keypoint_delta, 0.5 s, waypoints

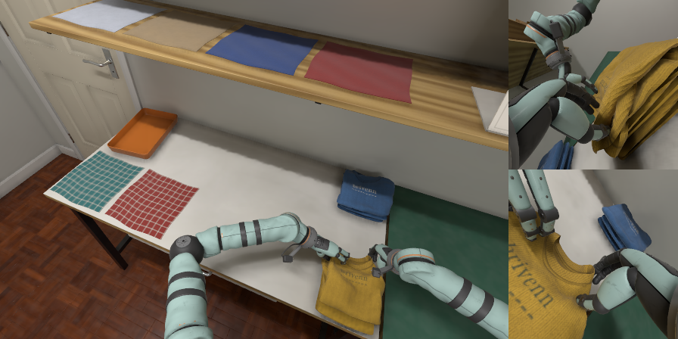R 410 771 322, -1 99 -11, 11 11 99, 30, tips 13 18 104, 18 62 105, 3 60 105. L 290 771 337, 50 87 -2, -81 47 34, 31, tips 13 -18 105, 18 -62 105, 3 -61 105. Base. Camera 1641, 4 74 67, 100 -5 0

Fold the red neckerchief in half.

R500498493502506528501497520t500502500i500500500m500501500 L504498499504498498497503501t500501500i500502500m500501500 B500500500
